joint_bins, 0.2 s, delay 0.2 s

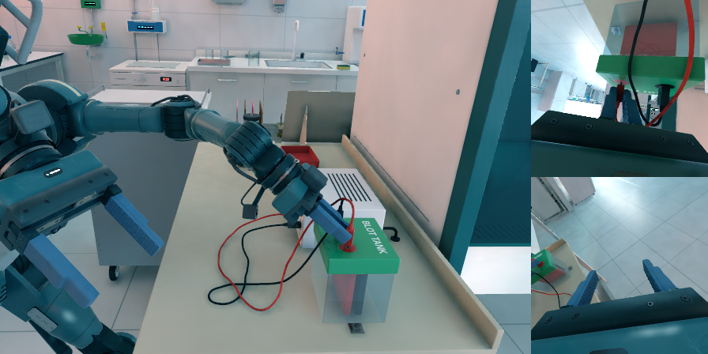R joints 119 70 -90 128 -117 90 -109, 473 -320 1108, 77 -23 -60, -29 -96 -1, 79. L joints 94 1 -85 55 -129 60 -127, 710 -50 1012, 78 -15 -61, 19 98 0, 12. Torso joints 310. Base. Camera 648 -622 1344, -11 91 -39, 99 13 4

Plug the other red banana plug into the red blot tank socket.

128 128 128 128 128 128 128 184 128 129 128 130 127 128 130 0 128 128 128 128
